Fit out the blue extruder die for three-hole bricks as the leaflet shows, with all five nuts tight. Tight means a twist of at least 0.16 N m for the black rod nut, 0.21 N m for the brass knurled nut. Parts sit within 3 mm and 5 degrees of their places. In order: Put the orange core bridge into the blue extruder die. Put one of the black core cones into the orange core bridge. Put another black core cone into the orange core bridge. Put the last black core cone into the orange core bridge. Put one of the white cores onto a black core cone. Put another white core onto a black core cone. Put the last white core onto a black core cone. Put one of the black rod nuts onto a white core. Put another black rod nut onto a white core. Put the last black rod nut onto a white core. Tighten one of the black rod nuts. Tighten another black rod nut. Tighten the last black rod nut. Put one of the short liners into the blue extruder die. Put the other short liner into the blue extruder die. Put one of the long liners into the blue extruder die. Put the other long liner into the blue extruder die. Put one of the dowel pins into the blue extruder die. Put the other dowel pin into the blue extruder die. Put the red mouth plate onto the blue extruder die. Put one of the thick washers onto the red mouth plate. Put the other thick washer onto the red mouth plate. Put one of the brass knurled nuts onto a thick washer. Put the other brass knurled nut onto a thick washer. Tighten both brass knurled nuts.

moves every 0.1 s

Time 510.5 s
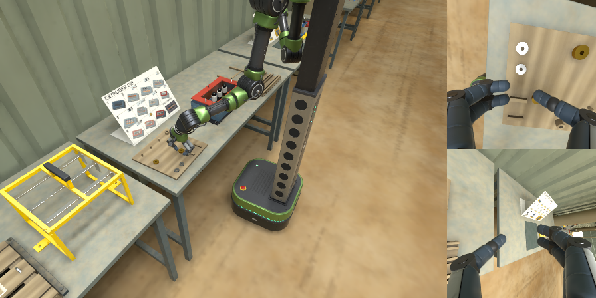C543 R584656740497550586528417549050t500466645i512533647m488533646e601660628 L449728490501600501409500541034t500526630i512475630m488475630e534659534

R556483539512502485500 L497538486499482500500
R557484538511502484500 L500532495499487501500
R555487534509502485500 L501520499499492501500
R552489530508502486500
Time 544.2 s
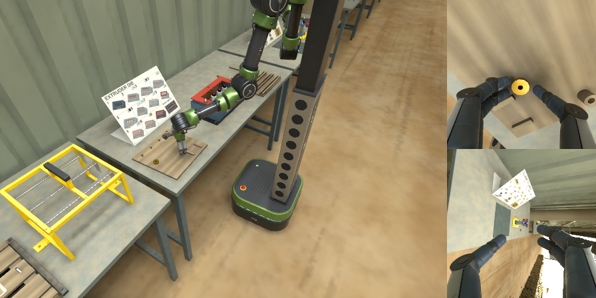C543 R613648758511534593504406534050t500466645i512533647m488533646e600660641 L445739511500600500461500592037t500527645i512474646m488473647e526657532

hold
hold
hold
Lt500497501i500503501m500505500
L501500500t500489501i500511501m500511500
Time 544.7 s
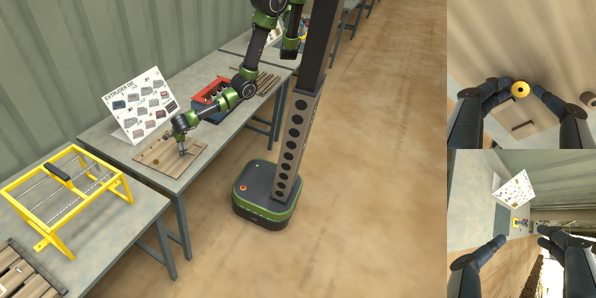C543 R613648758511534593504406534050t500466645i512533647m488533646e600660641 L445740511500600500461500592036t500527645i512474646m488474647e525657532

Lt500497500i500502500m500503500
Lt500492497i500507498m500508498
Lt500487495i500510496m500511496
Lt500486496i500511497m500512497
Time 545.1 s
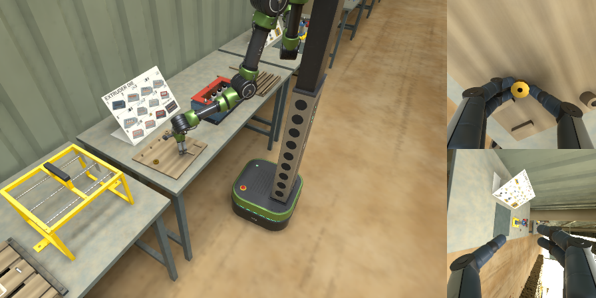C543 R613648758511534593504406534050t500466645i512533647m488533646e600660641 L445740511500600500461500592021t500519644i512481646m488481646e525657532

Lt500488496
Lm500511497
Lt500489496i500510497
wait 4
L501500500
hold
hold
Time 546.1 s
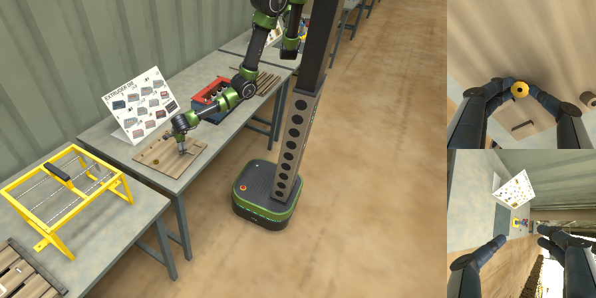C543 R613648758511534593504406534050t500466645i512533647m488533646e600660641 L445740511500600500461500592021t500519644i512481646m488481646e525657532

L501488501500501500500
L503476503500502500500
L507463513500504500500
L513456525500507500500
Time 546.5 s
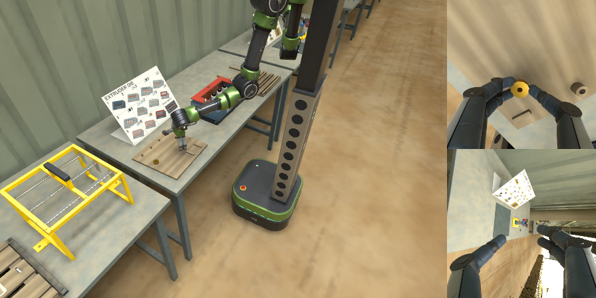C543 R613648758511534593504406534050t500466645i512533647m488533646e600660641 L446732513500600500464500593021t500519644i512481646m488481646e528658534

L519457538500509500500
L524462547500510500500
L527468553500511500500
L528473556501511500500
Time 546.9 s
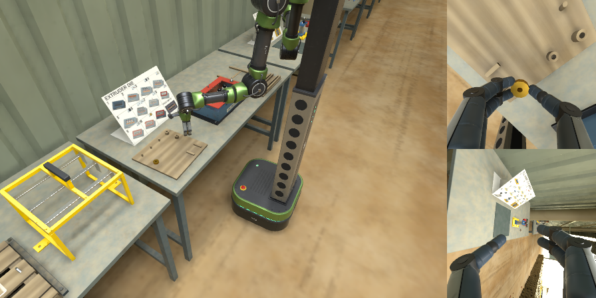C543 R613648758511534593504406534050t500466645i512533647m488533646e600660641 L453721527499600499473501596021t500519644i512481646m488481646e539660540

L529477558501511500500
L529480559501510500500
L530482559501510499500
L530483559501510499500
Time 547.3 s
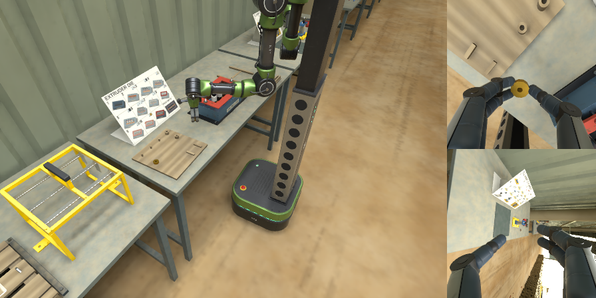C543 R613648758511534593504406534050t500466645i512533647m488533646e600660641 L464713549499600499487501599021t500519644i512481646m488481646e551660543

L530484559501511500500
L529486560501511500500
L529487560501511500500
L530488560501511500500
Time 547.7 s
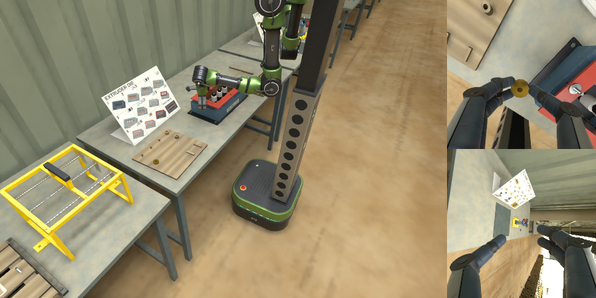C543 R613649758511534593504406534050t500466645i512533647m488533646e600660641 L474708569499600499500501600021t500519644i512481646m488481646e559659541

L529489560501511500500
L530491560501510500500
L529493561501510499500
L530493561501510499500
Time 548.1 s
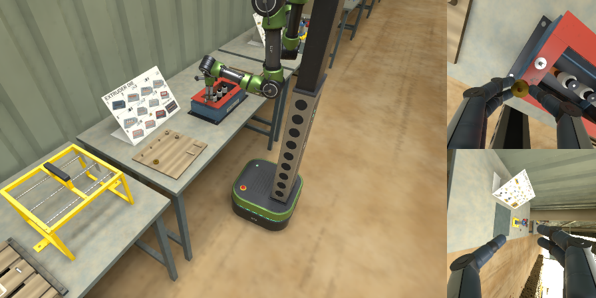C543 R614649758511534593504406534050t500466645i512533647m488533646e600660641 L484705590499600499512501599021t500519644i512481646m488481646e561659536

L529495562501511499500
L529496562501511500500
L529497562501511500500
L530498562501510500500
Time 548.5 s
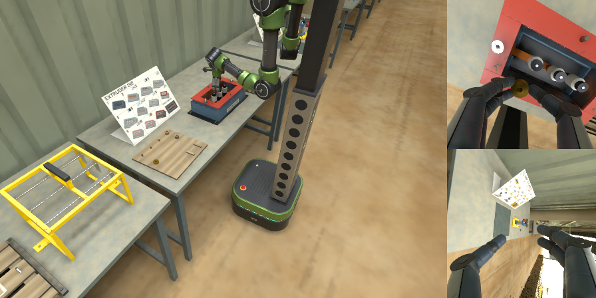C543 R613649758511534593504406534050t500466645i512533647m488533646e600660641 L494704610499600499524502597021t500519644i512481646m488481646e554660535

L530499562502510499500
L530500562502510499500
L530501562501511499500
L530501562501511500500
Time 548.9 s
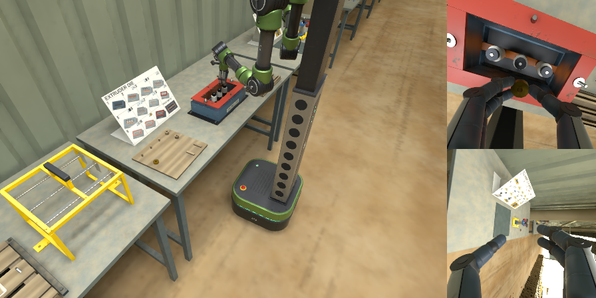C543 R613649758511534593504406534050t500466645i512533647m488533646e600660641 L505704631500600499536501593021t500519644i512481646m488481646e546660542

L529501562501511500500
L529501561501510500500
L527501557501510499500
L525502551501509499500
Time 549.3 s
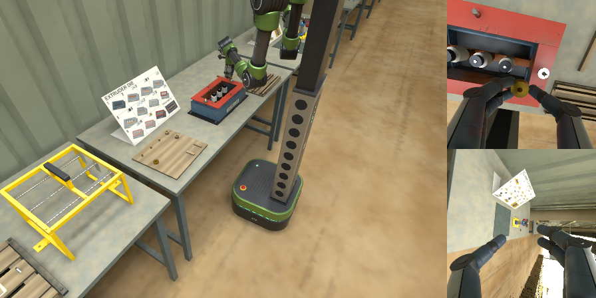C543 R613649758511534593504406534050t500466645i512533647m488533646e600660641 L515705651500600499547501588021t500519644i512481646m488481646e540659555

L519504539501507499500
L513506527501505500500
L507505513
hold
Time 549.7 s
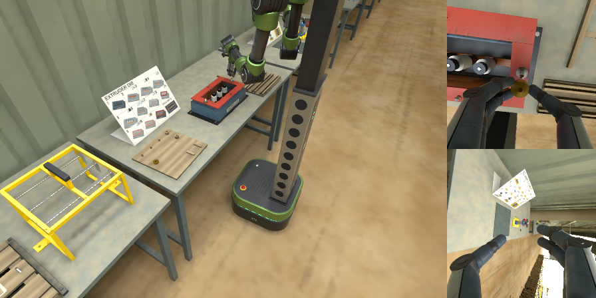C543 R614649758511534593504406534050t500466645i512533647m488533646e600660641 L519707660500600499552501586021t500519644i512481646m488481646e539658564

hold
hold
hold
hold
Lt500490497m500512496
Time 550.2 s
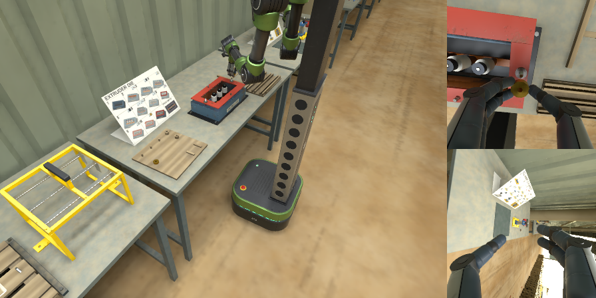C543 R614649758511534593504406534050t500466645i512533647m488533646e600660641 L519707660500600500552500586021t500519645i512481646m488481646e539658564

hold
hold
L500499498
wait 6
L500500499
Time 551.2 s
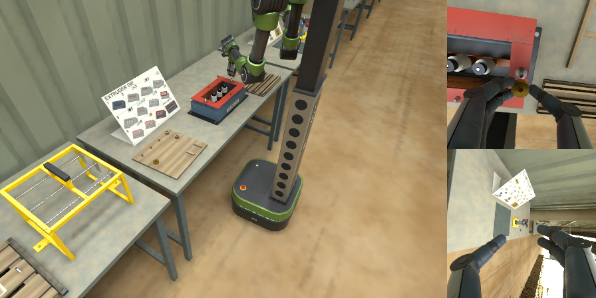C543 R614649758511534593504406534050t500466645i512533647m488533646e600660641 L519707660500600500552500586021t500520645i512482646m488482646e539658564

L499502500
L497503501499500500500
L497504502
L497504502
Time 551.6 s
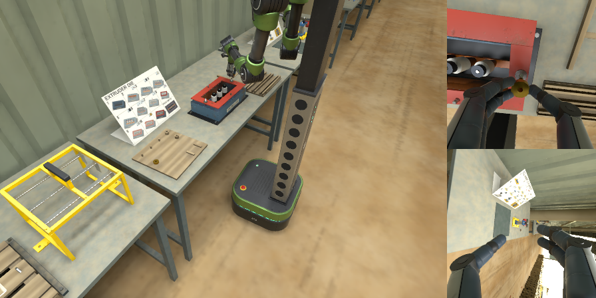C543 R614649758511534593504406534050t500466645i512533647m488533646e600660641 L518708661500600499552501585021t500520645i512482646m488482646e538657565

L497505501499500501500
L497505501
L498505500
L499505500
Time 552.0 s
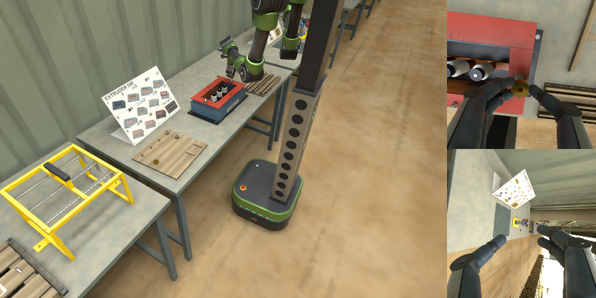C543 R614649758511534593504406534050t500466645i512533647m488533646e600660641 L517710662499600498552502585021t500520645i512482646m488482646e538657566

L499505499500500500500
L500505499
L500506499
L500506499
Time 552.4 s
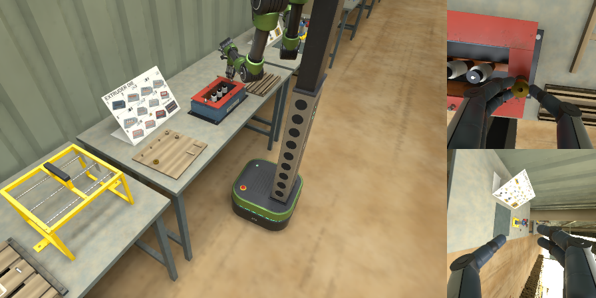C543 R613649758511534593504406534050t500466645i512533647m488533646e600660641 L517712662499600498552502585021t500520645i512482646m488482646e537657566

L500506499
L501506498
L501506498
L501505498
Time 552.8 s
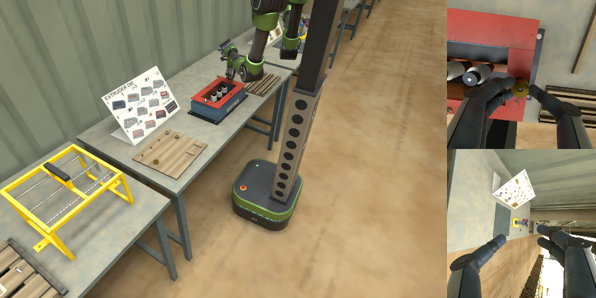C543 R613649758511534593504406534050t500466645i512533647m488533646e600660641 L517714662499600498552502585021t500520645i512482646m488482646e537657566

hold
L500501499
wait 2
Lt500492497i500507498m500508497
Lt500497499i500502499m500503499
Lt500501500i500499500m500499500
Lt500502500i500498500m500498500
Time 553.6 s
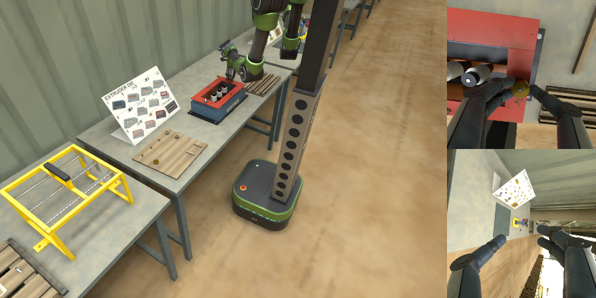C543 R614649758511534593504406534050t500466645i512533647m488533646e600660641 L517715662499600498552502585023t500521645i512480646m488480647e537657566

Lt500503500i500497500m500497500
Lt500504500i500496500m500496500
Lt500505500i500495500m500494500
hold
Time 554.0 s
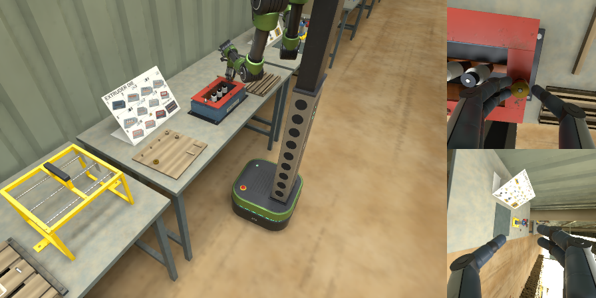C543 R613649758511534593504406534050t500466645i512533647m488533646e600660641 L517715662499600498552502585033t500526645i512476646m488476647e537657566

Lm500497500
hold
L501497498i500499500
L500488497500499500500
L497478492500498500500
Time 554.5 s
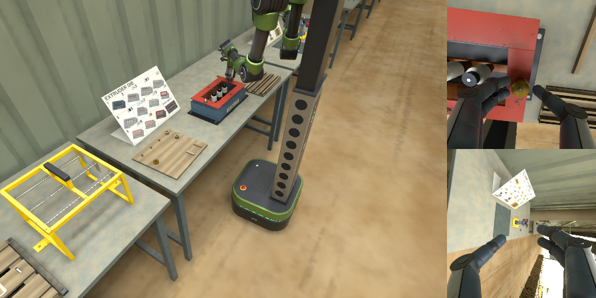C543 R614649758511534593504406534050t500466645i512533647m488533646e600660641 L517714661499600498552502586036t500527645i512474646m488474647e537657566

L487477476500493500500
L477481458500489500500
L470488444500485500500
L467491438500484500500
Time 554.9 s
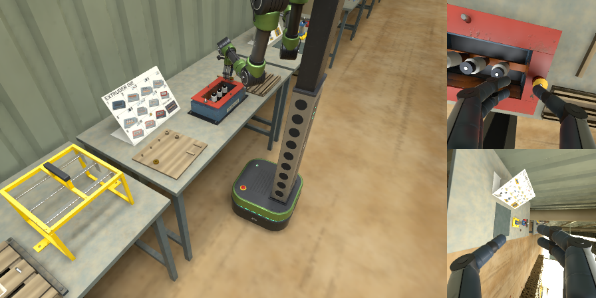C543 R614649758511534593504406534050t500466645i512533647m488533646e600660640 L510708651500600498542502591036t500527645i512474646m488474647e539659557

L465493437500483500500
L465494437500483501500
L465495437499483501500
L465496437499483501500
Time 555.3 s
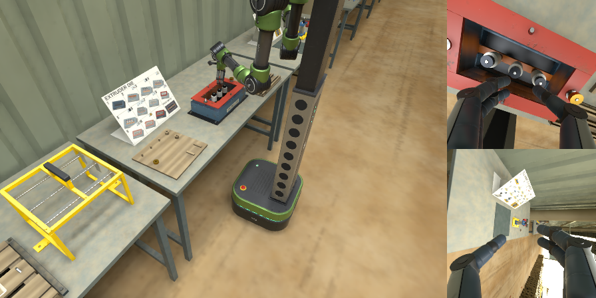C543 R613649758511534593504406534050t500466645i512533647m488533646e600660641 L498705630500600499524501597036t500527645i512474646m488474647e544660545

L465497436499483501500
L465497436499483501500
L465498436500483501500
L465498436500483501500
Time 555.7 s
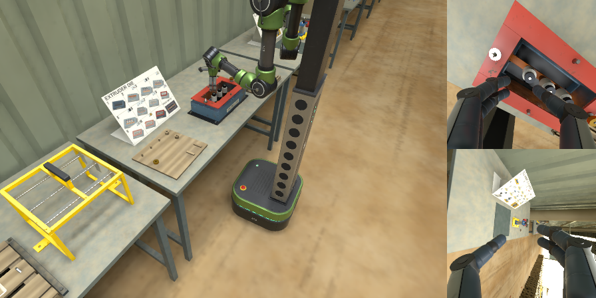C543 R613649758511534593504406534050t500466645i512533647m488533646e600660641 L486704609500600499504501600036t500527645i512474646m488474647e551660538

L465500436500483500500
L465501436499483500500
L464502437499483501500
L464502437499483501500
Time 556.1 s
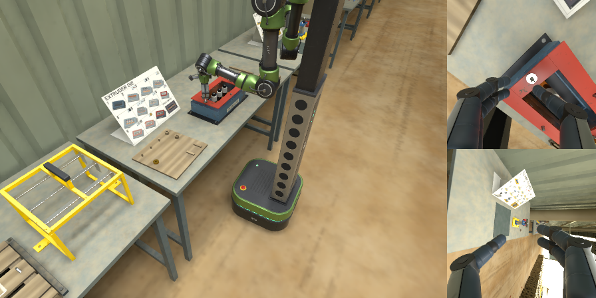C543 R613649758511534593504406534050t500466645i512533647m488533646e600660641 L475704591501600499486501599036t500527645i512474646m488474647e555660539

L464504436499483501500
L464504436499483501500
L464506436499483501500
L465506436499483500500
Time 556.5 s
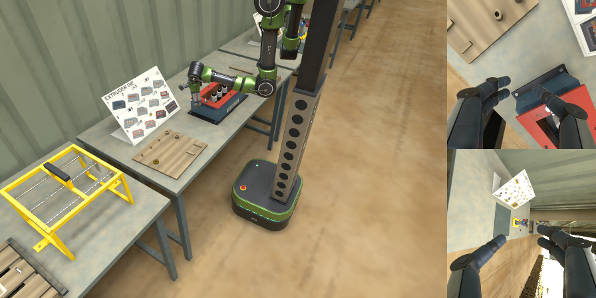C543 R613649758511534593504406534050t500466645i512533647m488533646e600660641 L461706568500600499465501594036t500527645i512474646m488474647e552660542

L464508436499483500500
L464508436499483500500
L464509436499483501500
L464510436499483501500
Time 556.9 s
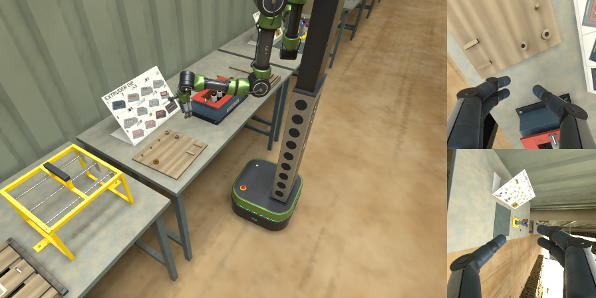C543 R613649758511534593504406534050t500466645i512533647m488533646e600660641 L449709547501600500447501585036t500527645i512474646m488474647e543660542

L465511437500483501500
L465511437500483501500
L465512437499483501500
L465512437499483501500
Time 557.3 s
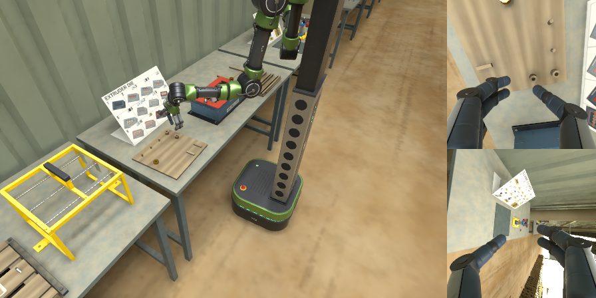C543 R613648758511534593504406534050t500466645i512533647m488533646e600660641 L436713526500600500431500573036t500527645i512474646m488474647e531659538

L465514438499483501500
L465514438500483500500
L466516439500483500500
L467519441499483501500
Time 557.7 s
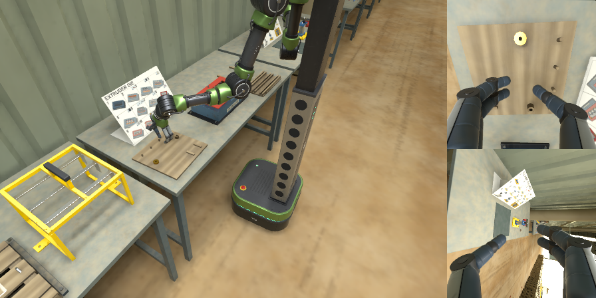C543 R613648758511534593504406534050t500466645i512533647m488533646e600660641 L424718505501600501418500557036t500527645i512474646m488474647e517655530

L472525449499484501500
L478530459499486501500
L487531475499489501500
L494528488499492501500
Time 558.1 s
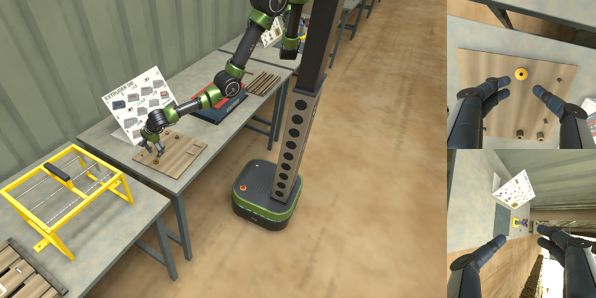C543 R613648758511534593504406534050t500466645i512533647m488533646e600660641 L416727491500600500410500543036t500527645i512474646m488474647e505648521

L499519497
hold
L501502501
hold
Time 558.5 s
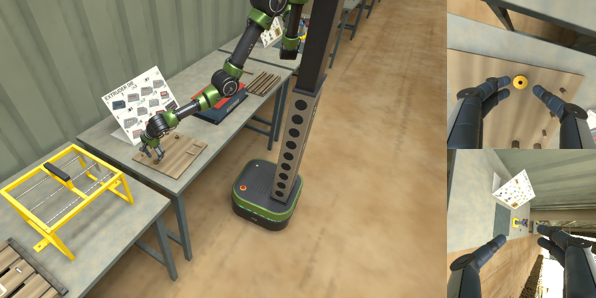C543 R613648758511534593504406534050t500466645i512533647m488533646e600660641 L415732490500600500408500539036t500527645i512474646m488474647e503647520

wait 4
L501499501
hold
hold
hold
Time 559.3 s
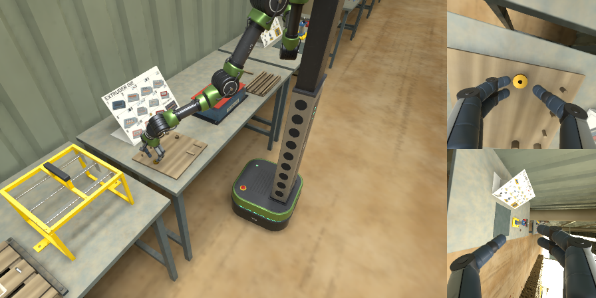C543 R613648758511534593504406534050t500466645i512533647m488533646e600660641 L415732490500600500408500539036t500527645i512474646m488474647e504647521

L502508501501499500500
L502516501
L502521501
L502519500
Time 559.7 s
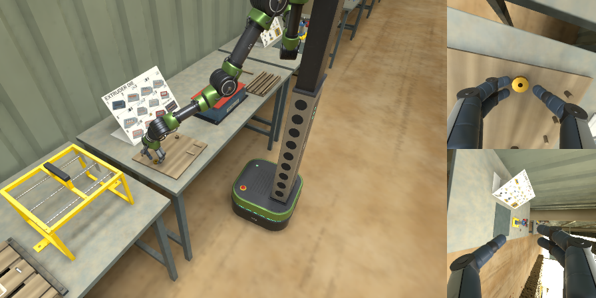C543 R613648758511534593504406534050t500466645i512533647m488533646e600660641 L415737490500600501408500539036t500527645i512474646m488474647e502646520

L502513500
hold
hold
hold
hold
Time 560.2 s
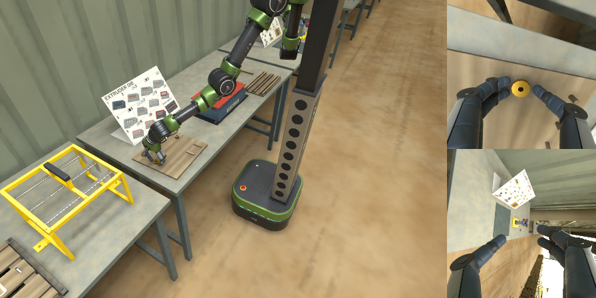C543 R613648758511534593504406534050t500466645i512533647m488533646e600660641 L415740490500600501408500539036t500527645i512474646m488474647e500645519

Lt500493500i500508500m500508500
Lt500499500i500501500m500501500
Lt500495499i500504499m500504499
Lt500490497i500508498m500508498
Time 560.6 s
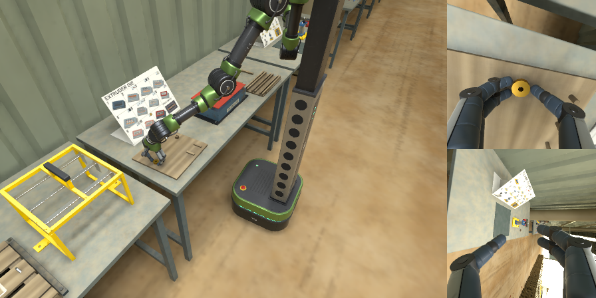C543 R613648758511534593504406534050t500466645i512533647m488533646e600660641 L415740490500600501408500539030t500524645i512477646m488477646e500645519

Lt500487496i500510497m500511497
hold
Lt500491497i500509498m500508498
hold
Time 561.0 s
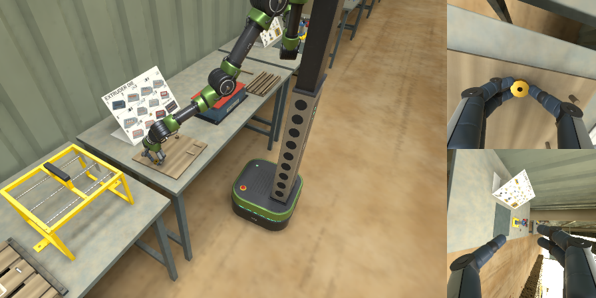C543 R613648758511534593504406534050t500466645i512533647m488533646e600660641 L415740490500600501408500538021t500519644i512480646m488481646e500645519

hold
hold
L501487501500501500500
L502474503500503500500
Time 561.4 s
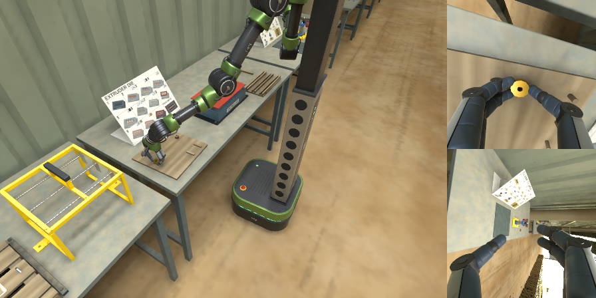C543 R613648758511534593504406534050t500466645i512533647m488533646e600660641 L415738491500600501408500539021t500519644i512481646m488481646e501645519

L507459512500507500500
L514451523500511500500
L522451537500514500500
L528456546500515500500
